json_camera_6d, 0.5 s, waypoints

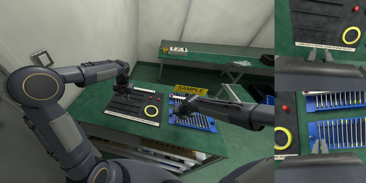R 269 155 660, 7 46 89, 97 16 -16, 8. L -79 45 646, 0 71 70, 97 17 -17, 27. Base. Camera 635, 0 -72 -70
{"right": {"position": [0.269, 0.155, 0.660], "rotation": [0.218, -0.875, 0.431, 0.973, 0.161, -0.164], "gripper": 0.008}, "left": {"position": [-0.079, 0.045, 0.646], "rotation": [0.239, -0.682, 0.691, 0.971, 0.168, -0.171], "gripper": 0.027}, "base": [0.000, 0.000, 0.000]}

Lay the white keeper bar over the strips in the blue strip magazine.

{"right": {"position": [0.269, 0.136, 0.643], "rotation": [0.218, -0.875, 0.432, 0.973, 0.161, -0.165], "gripper": 0.009}, "left": {"position": [-0.079, 0.045, 0.646], "rotation": [0.239, -0.682, 0.691, 0.971, 0.168, -0.170], "gripper": 0.027}, "base": [0.000, 0.000, 0.000]}
